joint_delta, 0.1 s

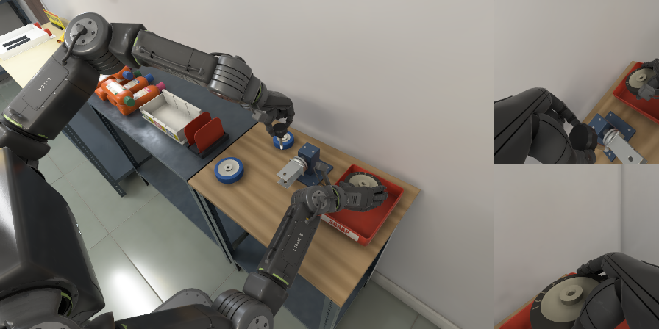R joints 39 11 -32 65 -21 -49 115, 739 -173 83, 70 33 -63, 50 -86 11, 81, tips 12 -15 101, 19 90 104, 3 92 105, -11 88 103, -23 84 88. L joints 115 13 -114 84 79 -62 74, 608 -4 277, 0 0 -100, -100 4 0, 20, tips 13 -17 104, 13 -60 105, 5 -38 53, -8 -36 47, -19 -35 43. Torso joints 733. Base. Camera 295 -407 741, 30 59 -75, 79 -59 -15

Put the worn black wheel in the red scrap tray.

R514494502471493513506497t499514503i495480504m501486501r503492502l500501500 L500500500501500500500485t501486497i502514497m500500500r500501501l500500500 B500500500
